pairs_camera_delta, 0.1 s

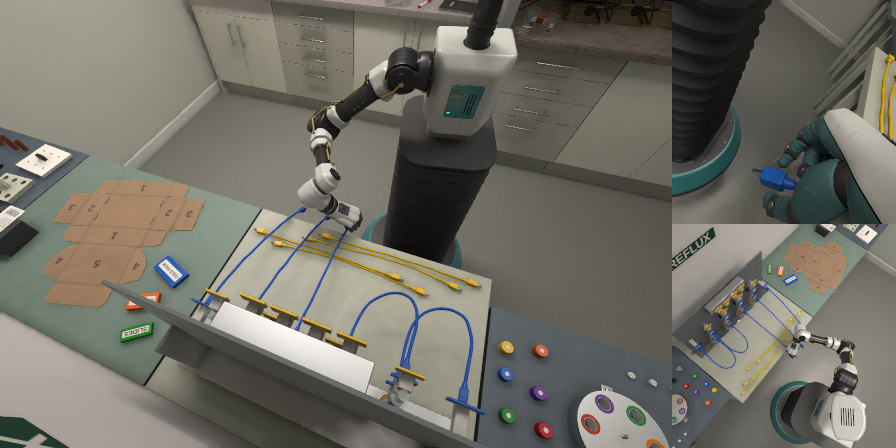R 52 -3 1076, 10 45 89, 97 14 -18, 15, tips 15 26 125, 15 68 125, 6 43 74, -10 40 66, -21 39 60. Base. Camera 1679, -4 -57 -82

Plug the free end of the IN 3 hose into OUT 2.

position x=+0 y=+4 z=+2 rotation rx=-0.1 ry=-0.1 rz=+0.1 grip=-8 thumb thumb_x=+0 thumb_y=+6 thumb_z=+0 index index_x=+0 index_y=-4 index_z=+0 middle middle_x=-1 middle_y=+0 middle_z=+0 ring ring_x=+0 ring_y=+0 ring_z=+0 little little_x=+1 little_y=+0 little_z=+0 | base forward=+0 left=+0 turn_left=+0.0
